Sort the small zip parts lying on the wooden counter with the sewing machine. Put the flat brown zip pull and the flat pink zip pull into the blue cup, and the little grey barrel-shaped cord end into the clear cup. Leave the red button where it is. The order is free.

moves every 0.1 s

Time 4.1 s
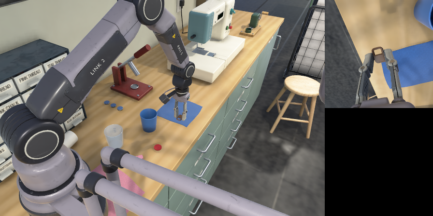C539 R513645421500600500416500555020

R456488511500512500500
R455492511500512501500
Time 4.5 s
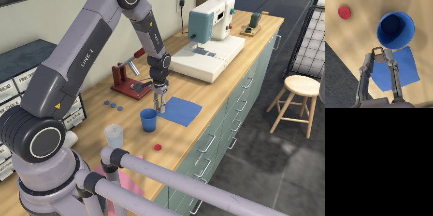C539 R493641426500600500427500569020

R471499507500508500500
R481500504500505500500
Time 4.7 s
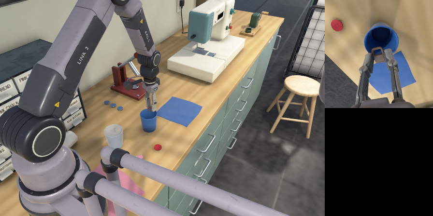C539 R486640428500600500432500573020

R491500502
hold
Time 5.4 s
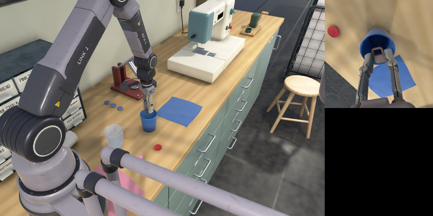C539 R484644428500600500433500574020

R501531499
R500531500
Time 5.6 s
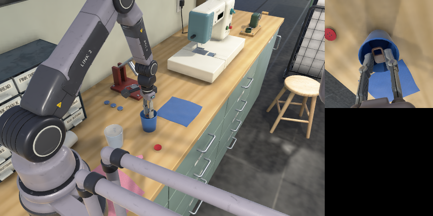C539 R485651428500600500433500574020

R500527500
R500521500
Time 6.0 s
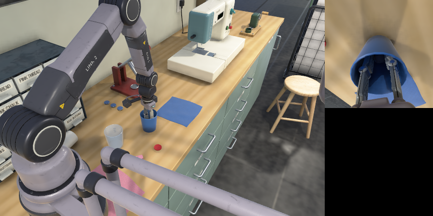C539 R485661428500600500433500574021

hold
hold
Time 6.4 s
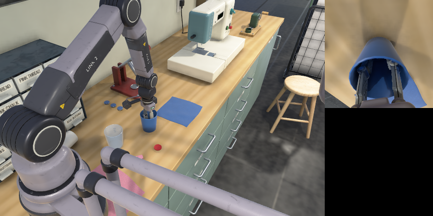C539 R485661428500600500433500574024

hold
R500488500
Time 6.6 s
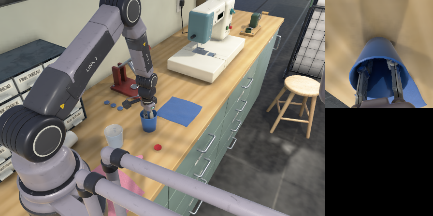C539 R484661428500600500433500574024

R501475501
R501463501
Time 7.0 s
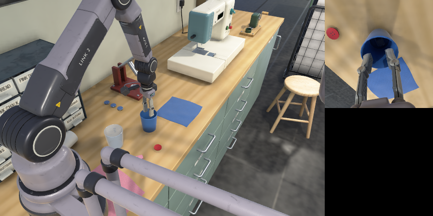C539 R484644427500600500434500575027

R496481471500503500500
R495496461500503500500
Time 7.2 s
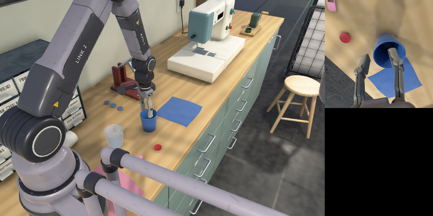C539 R483641419500600500436500577034

R494505456500503500500
R493508455500503500500
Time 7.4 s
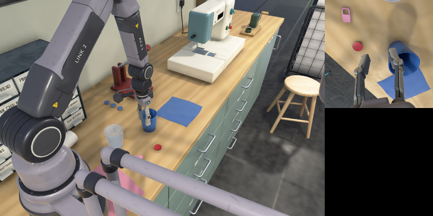C539 R481643409500600501437500578034

R494509455499503500500
R494510458499503500500
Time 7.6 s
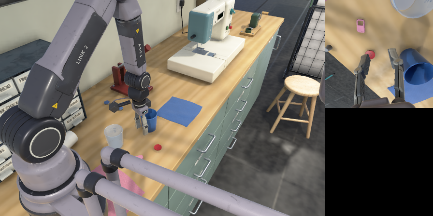C539 R479645400500600500439500579034

R495512464500503500500
R497512475500502500500
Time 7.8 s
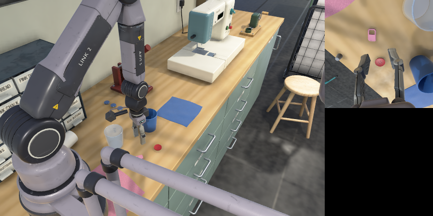C539 R478648392500600500441500581034

R498510487500501500500
R499506495
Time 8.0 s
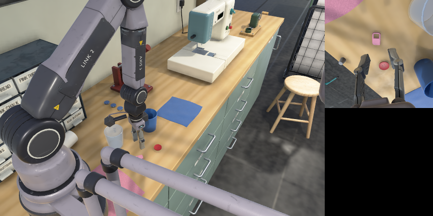C539 R478650390500600500441500581034

R500502498
hold
hold
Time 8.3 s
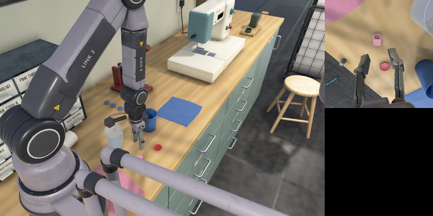C539 R478650390500600500441500581034

R499504500499503500500
R499508499500506500500
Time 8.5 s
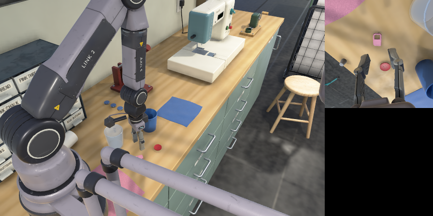C539 R478651390500600500443500582034

R499514498500509500500
R499518497500512500500
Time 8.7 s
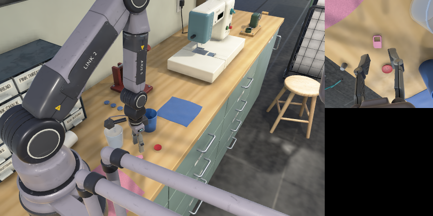C539 R477654390500600500448500586034

R499520497500513500500
R499519498500513500500
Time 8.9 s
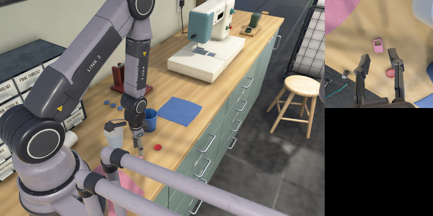C539 R477658389500600500457500590034

R499517499500511500500
R499513499500507500500
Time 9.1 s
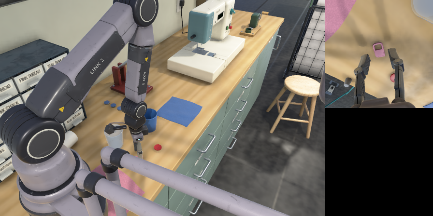C539 R477662389500600500465500594034

R499510499
R500508500500501500482
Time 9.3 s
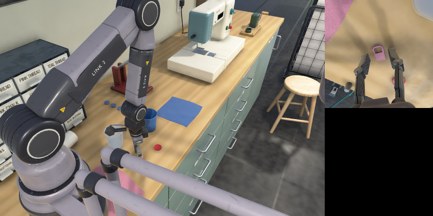C539 R477664389500600500468500595034

R500505500
R500502500
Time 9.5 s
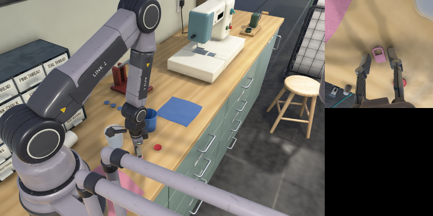C539 R477666389500600500468500595027

hold
hold
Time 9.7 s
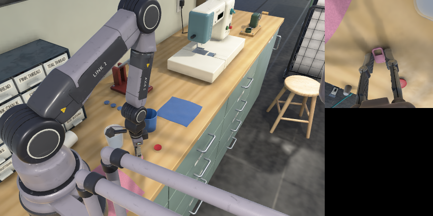C539 R477666389500600500468500595020

R500491501
R500480502
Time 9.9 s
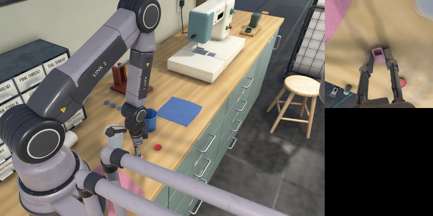C539 R477664389500600500468500595020

R501469508
R503461516
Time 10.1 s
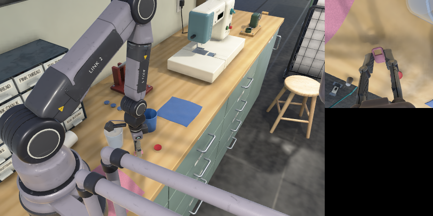C539 R477658390500600500468500595020

R505462529
R506469539
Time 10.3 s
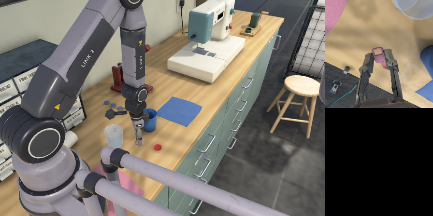C539 R478649396500600500468500595020

R507477546
R508485549
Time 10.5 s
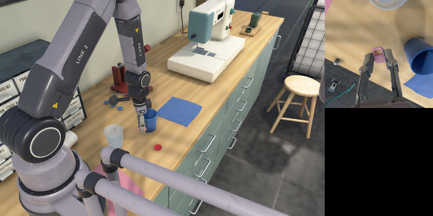C539 R480643406500600500468500595020

R508492550
R507497546
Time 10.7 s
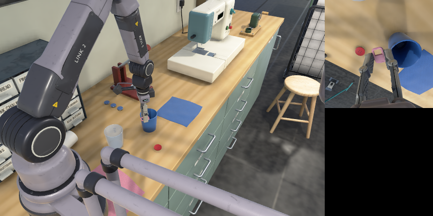C539 R482641417500600500468500595020

R505499535
R504500523
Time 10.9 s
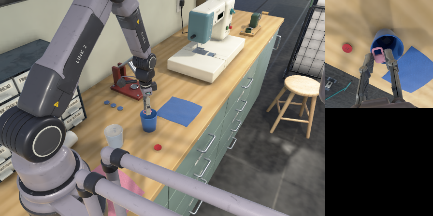C539 R484641425500600500468500595020

R502500511
hold
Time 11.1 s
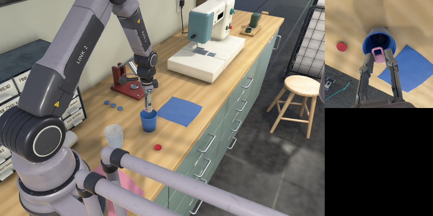C539 R485641428500600500468500595020

hold
R500501500
R500502500
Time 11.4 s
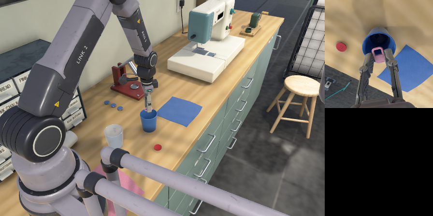C539 R485641428500600500468500595020

R500508500
R500516500
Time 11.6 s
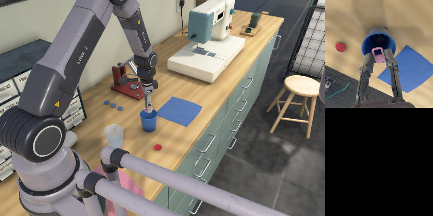C539 R485642428500600500468500595020

R500524500
R500530500
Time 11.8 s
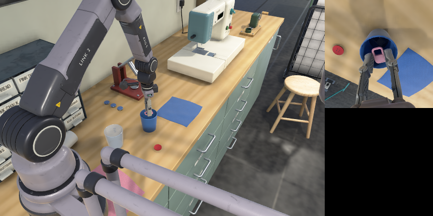C539 R485647428500600500468500595020

R500531499
R500528499
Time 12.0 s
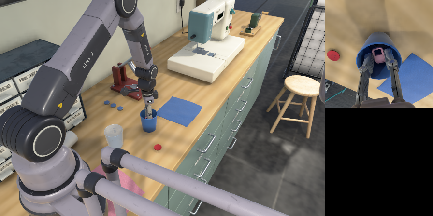C539 R485654428500600500468500595020

R500521500
R500514500500500500510
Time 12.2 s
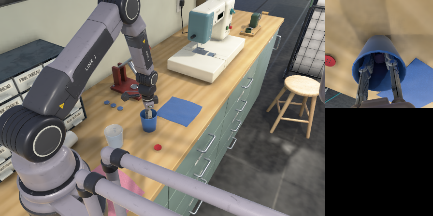C539 R485659428500600500468500595020

R500507500500500500504
R500502500
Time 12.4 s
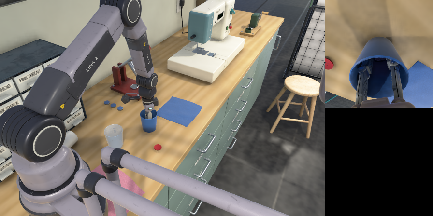C539 R485661428500600500468500595025

hold
hold
hold
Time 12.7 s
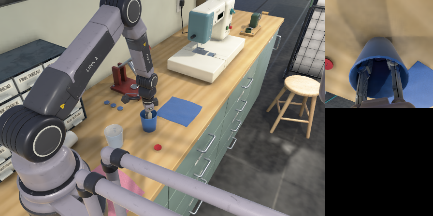C539 R485661428500600500468500595024

hold
R500488500
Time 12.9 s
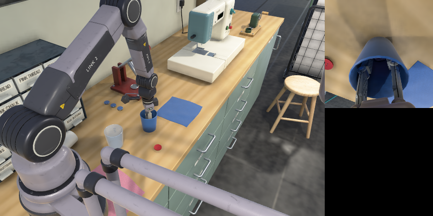C539 R485661428500600500468500595024

R500475500
R500462500
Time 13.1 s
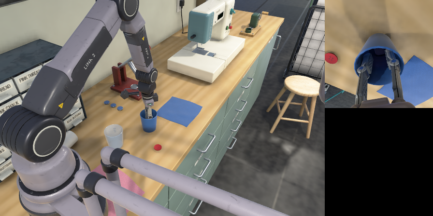C539 R485654428500600500468500595024

R501456498500500500510
R505466484
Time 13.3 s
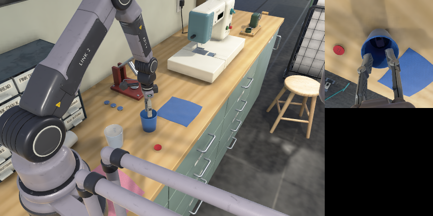C539 R485644427500600500468500595027

R510481467
R514495456
